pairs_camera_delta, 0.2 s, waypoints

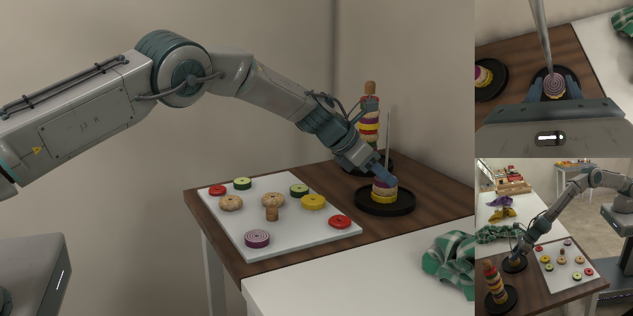R 317 38 1021, 74 58 33, 14 34 -93, 46. Camera 494, -6 -93 -36

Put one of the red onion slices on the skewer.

position x=+0 y=+2 z=+1 rotation rx=-0.1 ry=+0.3 rz=+0.3 grip=-2
